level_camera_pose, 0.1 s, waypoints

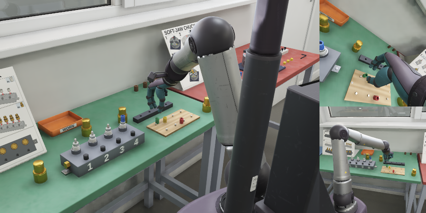R 1 565 1132, 0 100 0, -59 0 80, 26, tips 15 26 125, 24 68 126, 7 68 126, -10 40 66, -21 39 59. Base. Camera 644, 1 44 90, 100 -2 0
R500641533500600500441500580026t500500500i500500500m500500500r500500500l500500500 B500500500

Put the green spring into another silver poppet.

R501644534500600500440500580027m500501500l500500499 B500499500
